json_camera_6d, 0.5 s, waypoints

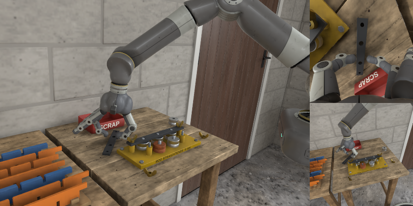R -157 123 935, -18 94 30, -98 -18 -2, 28, tips 0 -26 158, 30 124 157, 0 25 161, -30 123 158. Base. Camera 436, 7 -95 -30
{"arm": {"position": [-0.157, 0.123, 0.935], "rotation": [-0.037, 0.300, -0.953, -0.983, -0.180, -0.018], "gripper": 0.028, "thumb": [0.000, -0.026, 0.158], "index": [0.030, 0.124, 0.157], "middle": [0.000, 0.025, 0.161], "ring": [-0.030, 0.123, 0.158]}, "base": [0.000, 0.000, 0.000]}

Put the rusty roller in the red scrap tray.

{"arm": {"position": [-0.085, 0.077, 0.894], "rotation": [0.413, 0.309, -0.857, -0.901, 0.001, -0.434], "gripper": 0.040, "thumb": [0.000, -0.033, 0.158], "index": [0.030, 0.124, 0.158], "middle": [0.000, 0.031, 0.161], "ring": [-0.030, 0.125, 0.157]}, "base": [0.000, 0.000, 0.000]}
